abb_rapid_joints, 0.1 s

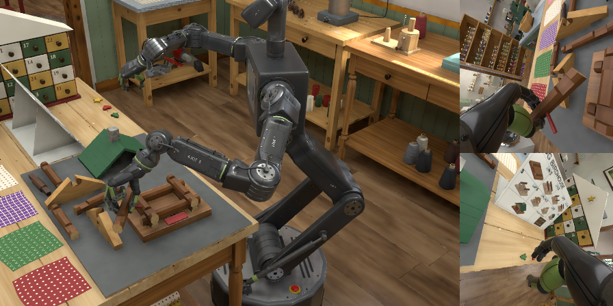R joints 89 46 -80 107 49 -100 51, 530 -258 188, -4 -40 -92, 100 -8 -1, 35, tips 15 22 124, 23 72 125, 7 72 126, -10 40 66, -22 39 59. L joints 49 68 -34 100 50 -75 5, 528 466 153, 6 39 -92, -99 15 0, 20, tips 15 -30 124, 23 -65 125, 7 -65 125, -10 -43 56, -22 -42 51. Torso joints 367. Base. Camera 363 1599 1049, -10 -84 -54, -99 11 0
T_ROB_R: MoveAbsJ [89.4,45.6,-80.1,107.4,49.2,-99.7,50.8], vmax, fine, tool0;
T_ROB_R: g_MoveTo 35.4;
T_ROB_R: Set_thumb [14.5,21.7,124.2];
T_ROB_R: Set_index [23.4,72.2,125.2];
T_ROB_R: Set_middle [6.6,72.2,125.8];
T_ROB_R: Set_ring [-9.7,40.3,65.8];
T_ROB_R: Set_little [-21.5,39.3,59.4];
T_ROB_L: MoveAbsJ [48.7,67.9,-34.2,99.8,50.4,-75.4,5.1], vmax, fine, tool0;
T_ROB_L: g_MoveTo 20.3;
T_ROB_L: Set_thumb [15.0,-29.9,123.9];
T_ROB_L: Set_index [23.4,-65.2,125.3];
T_ROB_L: Set_middle [7.1,-65.2,124.8];
T_ROB_L: Set_ring [-10.2,-43.1,55.8];
T_ROB_L: Set_little [-22.2,-42.0,50.7];
Set_torso [367.5];
Set_base [0.0,0.0,0.0];

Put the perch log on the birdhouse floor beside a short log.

T_ROB_R: g_MoveTo 35.5;
T_ROB_R: Set_thumb [14.7,21.8,124.2];
T_ROB_R: Set_index [24.0,72.7,125.3];
T_ROB_R: Set_middle [6.7,72.0,125.7];
T_ROB_R: Set_ring [-9.8,40.5,65.1];
T_ROB_R: Set_little [-21.1,39.5,59.3];
T_ROB_L: MoveAbsJ [44.4,73.4,-32.3,104.8,58.4,-69.7,-0.5], vmax, fine, tool0;
T_ROB_L: g_MoveTo 5.3;
T_ROB_L: Set_thumb [18.0,-54.4,114.5];
T_ROB_L: Set_index [21.6,-51.7,121.2];
T_ROB_L: Set_middle [6.1,-52.5,119.9];
T_ROB_L: Set_ring [-10.3,-43.7,55.5];
T_ROB_L: Set_little [-21.9,-42.1,50.5];
Set_base [-0.1,0.1,0.0];
